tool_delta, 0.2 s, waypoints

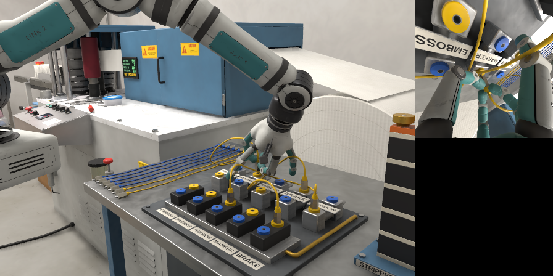R 124 309 874, -24 83 50, -22 -55 81, 12, tips 0 -10 129, 89 -29 145, 11 12 133, -11 11 133, -89 -29 145. Base. Camera 1189, -1 26 97, 100 3 0

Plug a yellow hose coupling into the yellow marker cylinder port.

R503493504504500500488t500503498i501500500m492492493r508493494l499500500 B500500500
